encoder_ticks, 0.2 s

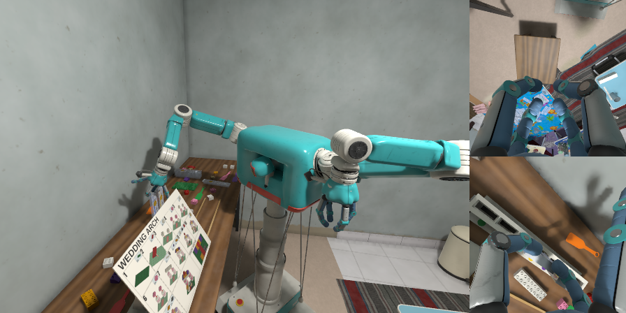R joints 103 58 -111 102 -103 69 24, 534 -311 201, 32 -33 -89, -72 -69 -1, 20, tips 0 -17 111, 95 0 110, 0 16 110, -96 0 108. L joints 65 113 -42 128 -60 95 -90, 285 413 360, 0 0 -100, -62 -78 0, 23, tips 0 18 123, 18 0 123, 0 -18 123, -18 0 123. Torso joints 450. Base. Camera 803 619 710, -60 -73 -33, -78 63 3
3218,2707,788,3207,879,2834,2323,20,0,-17,111,95,0,110,0,16,110,-96,0,108,2792,3330,1567,3506,1360,3131,1029,23,0,18,123,18,0,123,0,-18,123,-18,0,123,450,0,0,2048

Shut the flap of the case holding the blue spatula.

3230,2712,794,3223,889,2847,2327,26,0,-19,111,97,0,108,0,20,113,-96,0,108,2793,3330,1568,3506,1360,3132,1029,23,0,19,123,18,0,124,0,-18,123,-18,0,123,450,0,0,2048
